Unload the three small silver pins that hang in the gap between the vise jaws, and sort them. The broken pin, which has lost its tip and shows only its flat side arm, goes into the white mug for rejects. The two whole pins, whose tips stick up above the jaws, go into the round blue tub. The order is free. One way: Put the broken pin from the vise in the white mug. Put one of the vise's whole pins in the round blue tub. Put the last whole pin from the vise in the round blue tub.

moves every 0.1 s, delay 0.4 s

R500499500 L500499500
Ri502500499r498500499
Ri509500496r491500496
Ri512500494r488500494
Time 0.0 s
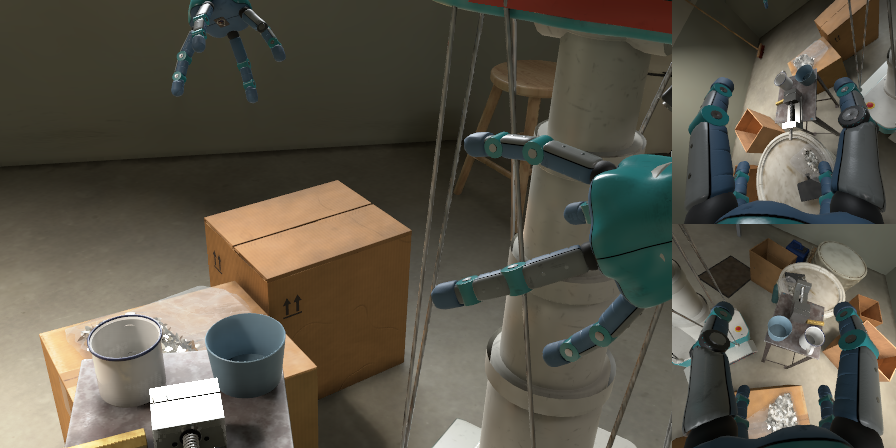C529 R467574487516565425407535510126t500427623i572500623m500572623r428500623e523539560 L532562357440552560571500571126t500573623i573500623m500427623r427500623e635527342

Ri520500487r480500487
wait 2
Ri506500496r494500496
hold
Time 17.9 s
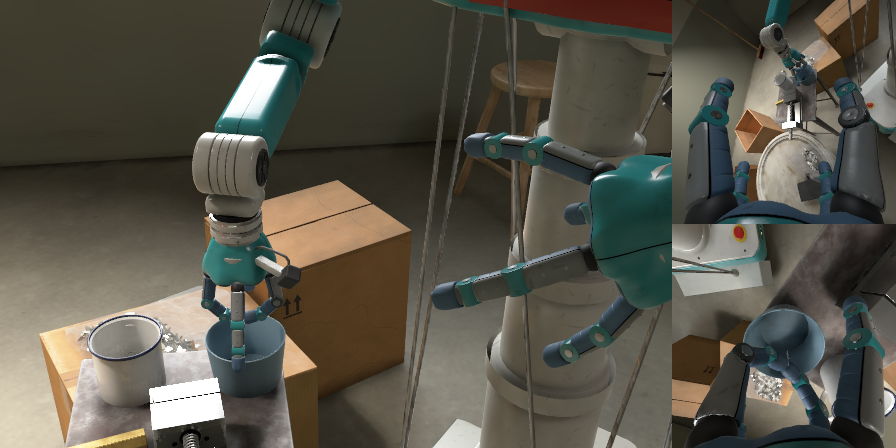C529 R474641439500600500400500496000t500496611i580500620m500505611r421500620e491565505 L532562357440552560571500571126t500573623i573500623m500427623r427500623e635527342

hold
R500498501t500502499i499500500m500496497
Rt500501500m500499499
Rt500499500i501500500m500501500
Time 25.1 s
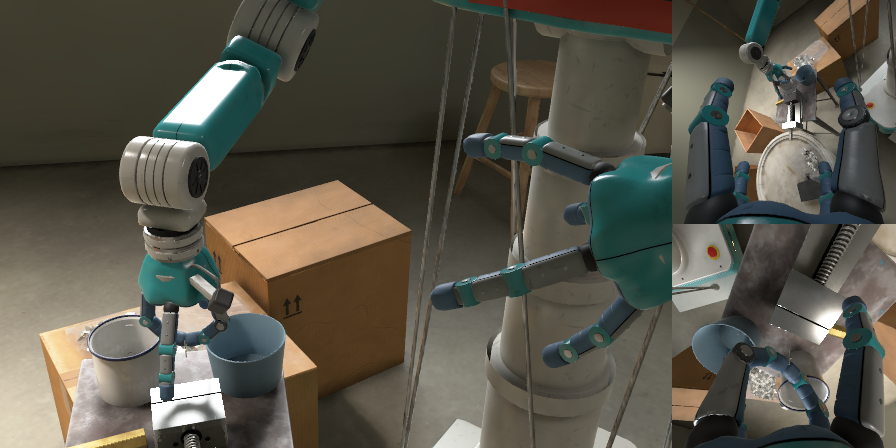C529 R464631424500600500400500506000t500496610i579500620m500505610r420500620e485564495 L532562357440552560571500571126t500573623i573500623m500427623r427500623e635527342

R505504507
R501501502
R500500500
hold
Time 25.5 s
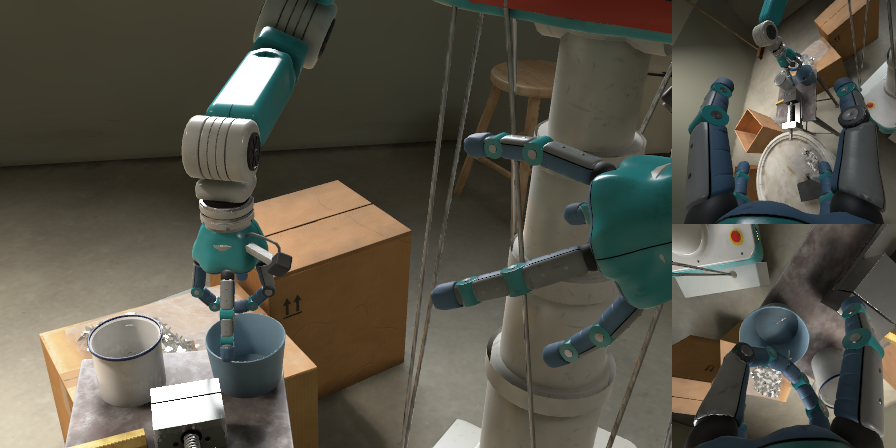C529 R474633438500600500400500497000t500496610i579500620m500505610r420500620e489564508 L532562357440552560571500571126t500573623i573500623m500427623r427500623e635527342

hold
hold
R500512501
R500525501
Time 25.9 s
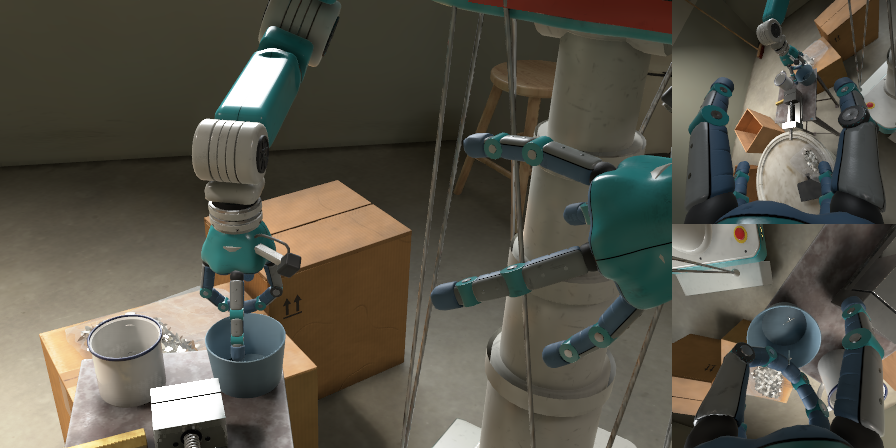C529 R474634439500600500400500496000t500496610i579500620m500505610r420500620e490564508 L532562357440552560571500571126t500573623i573500623m500427623r427500623e635527342

R501528501
R501524500
R500514500
hold
hold
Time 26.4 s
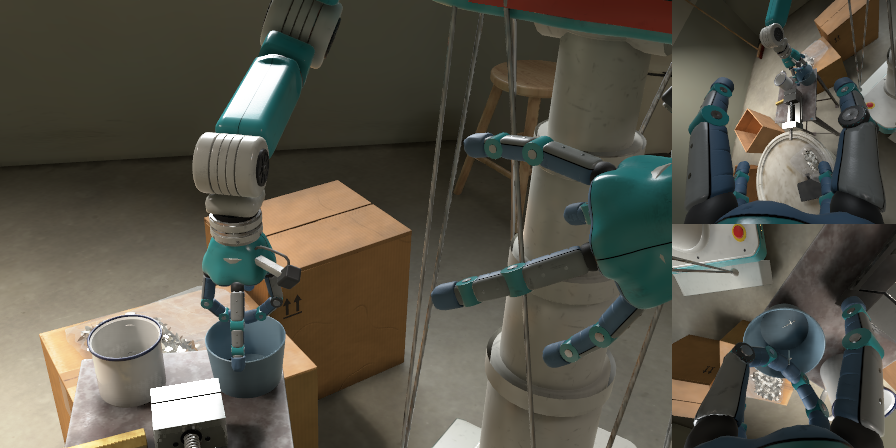C529 R474640439500600500400500496000t500496610i579500620m500505610r420500620e490565507 L532562357440552560571500571126t500573623i573500623m500427623r427500623e635527342

hold
Rt500501499m500498498
Rt500501500m500499500
Rt500498500m500502500
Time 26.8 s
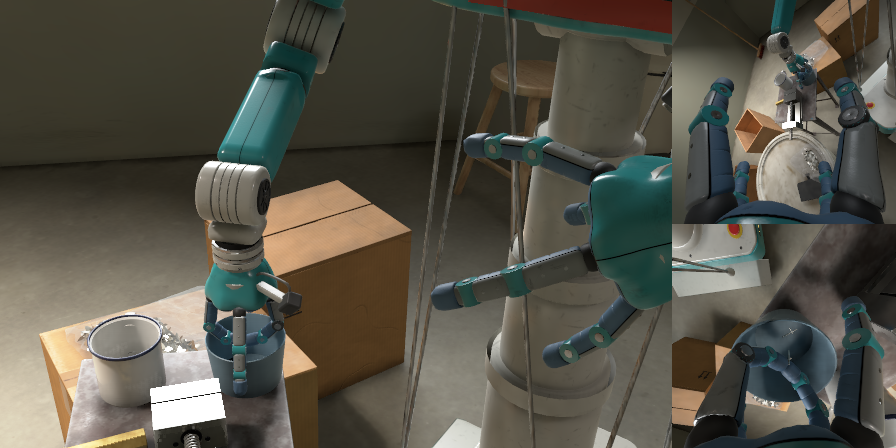C529 R474647439500600500400500496000t500496610i579500620m500505610r420500620e492566504 L532562357440552560571500571126t500573623i573500623m500427623r427500623e635527342

Rt500497500m500503500
Rt500495500m500505500
Rt500493500i508500495m500506500r492500495
Ri511500493r489500493
Rt500496501i511500493m500503501r489500493
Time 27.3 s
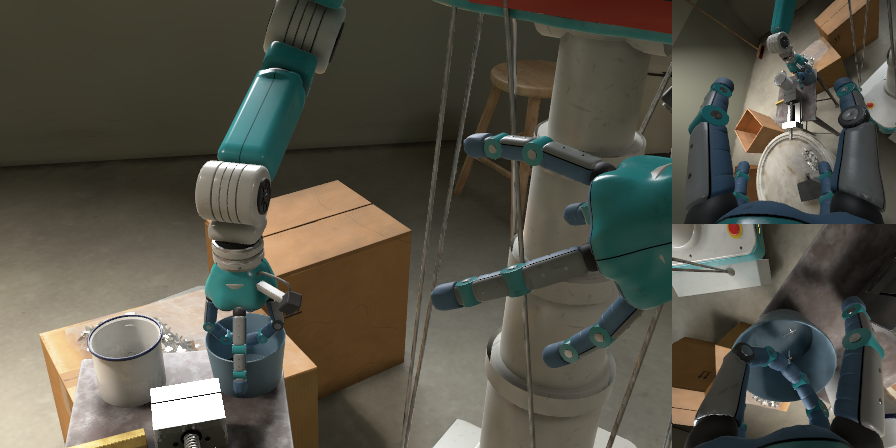C529 R474647439500600500400500496000t500495610i579500620m500506610r420500620e492566504 L532562357440552560571500571126t500573623i573500623m500427623r427500623e635527342

Ri509500493m500502501r492500494
Ri507500494r494500495
Ri505500496r495500496
hold
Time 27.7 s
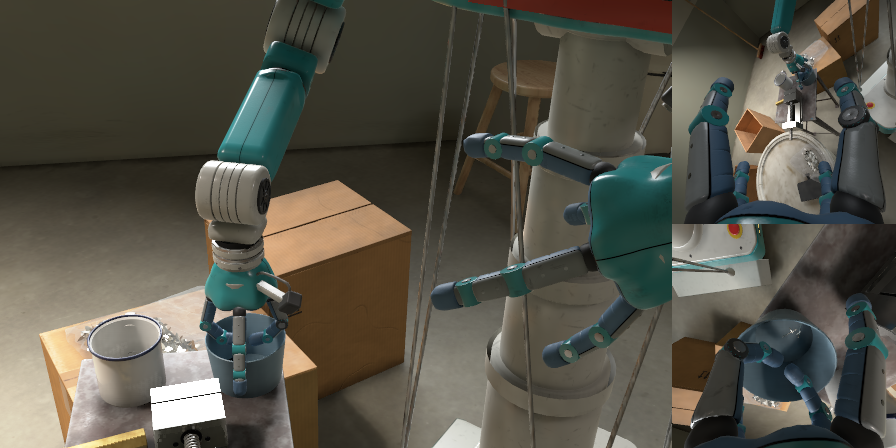C529 R474647439500600500400500496009t500489610i585500617m500511610r415500616e492566504 L532562357440552560571500571126t500573623i573500623m500427623r427500623e635527342

Ri502500499
hold
hold
R501488501t500492500m500508500e495498505
